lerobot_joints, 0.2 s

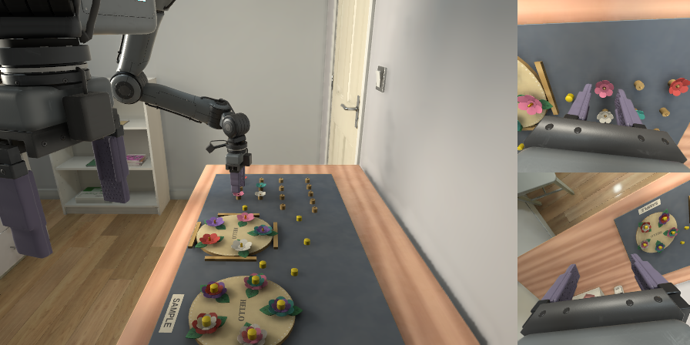R joints -24 102 9 126 -72 0 130, 326 -430 374, 0 0 -100, 0 100 0, 94. L joints -33 0 22 106 -40 -71 23, 193 336 59, 0 0 -100, -5 100 0, 44. Torso joints 747. Base. Camera 580 -662 530, -28 89 -37, 96 29 -1
{"right_j1.pos": -23.7, "right_j2.pos": 102.0, "right_j3.pos": 9.2, "right_j4.pos": 126.2, "right_j5.pos": -71.5, "right_j6.pos": 0.2, "right_j7.pos": 129.7, "right_grip.pos": 100, "left_j1.pos": -33.3, "left_j2.pos": 0.4, "left_j3.pos": 21.6, "left_j4.pos": 106.4, "left_j5.pos": -40.2, "left_j6.pos": -70.9, "left_j7.pos": 23.3, "left_grip.pos": 46, "t1.pos": 746.7, "forward.pos": 0.0, "left.pos": 0.0, "turn_left.pos": 0.0}

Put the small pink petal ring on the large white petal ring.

{"right_j1.pos": -23.7, "right_j2.pos": 102.0, "right_j3.pos": 9.2, "right_j4.pos": 126.2, "right_j5.pos": -71.5, "right_j6.pos": 0.2, "right_j7.pos": 129.7, "right_grip.pos": 100, "left_j1.pos": -33.3, "left_j2.pos": 1.3, "left_j3.pos": 20.8, "left_j4.pos": 105.5, "left_j5.pos": -39.5, "left_j6.pos": -70.1, "left_j7.pos": 23.0, "left_grip.pos": 46, "t1.pos": 746.7, "forward.pos": -0.1, "left.pos": 0.1, "turn_left.pos": 0.0}
